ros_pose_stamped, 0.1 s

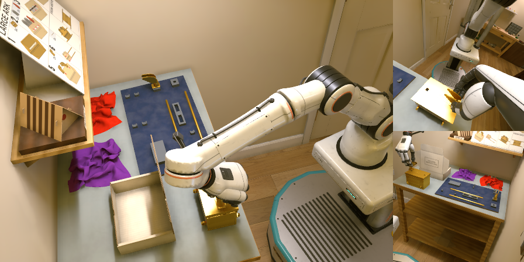R 617 -18 178, 8 -22 -97, -97 19 -12, 18, tips 21 46 176, 34 86 178, 9 85 178, -15 61 80, -31 59 72. Camera 885 507 1136, -25 -61 -76, -89 44 -6
pose: {position: {x: 0.6172, y: -0.0183, z: 0.1782}, orientation: {x: 0.627, y: -0.770, z: 0.109, w: 0.038}}
gripper: {position: 0.0182}
thumb: {thumb_x: 0.0213, thumb_y: 0.0460, thumb_z: 0.1765}
index: {index_x: 0.0335, index_y: 0.0856, index_z: 0.1775}
middle: {middle_x: 0.0088, middle_y: 0.0853, middle_z: 0.1783}
ring: {ring_x: -0.0147, ring_y: 0.0611, ring_z: 0.0796}
little: {little_x: -0.0312, little_y: 0.0595, little_z: 0.0724}

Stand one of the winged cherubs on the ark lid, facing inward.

pose: {position: {x: 0.6174, y: -0.0181, z: 0.1744}, orientation: {x: 0.628, y: -0.770, z: 0.108, w: 0.039}}
gripper: {position: 0.0033}
thumb: {thumb_x: 0.0224, thumb_y: 0.0543, thumb_z: 0.1743}
index: {index_x: 0.0330, index_y: 0.0816, index_z: 0.1765}
middle: {middle_x: 0.0083, middle_y: 0.0795, middle_z: 0.1761}
ring: {ring_x: -0.0147, ring_y: 0.0609, ring_z: 0.0796}
little: {little_x: -0.0305, little_y: 0.0594, little_z: 0.0725}
